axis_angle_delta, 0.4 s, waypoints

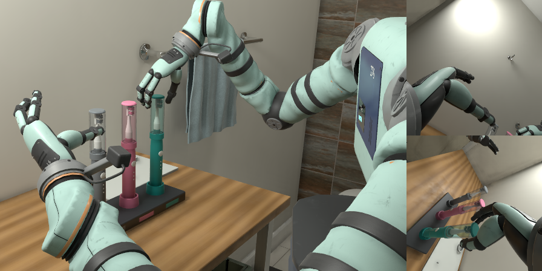R 469 -265 236, 24 -16 -96, 58 81 1, 46, tips 12 10 105, 18 68 105, 3 69 105. L 508 91 293, 4 -98 17, -89 -11 -44, 81, tips 13 10 103, 18 -89 104, 3 -89 105. Camera 212 715 482, 15 -94 -30, -98 -17 5

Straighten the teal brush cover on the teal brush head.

right position: -2.8 0.1 2.9; gripper: 4.7; thumb: 0.0 -0.1 0.0; index: 0.0 0.1 0.0; middle: 0.0 0.1 0.0
left position: 0.0 0.0 0.0; rotation: -0.04 -1.00 0.06 0.1
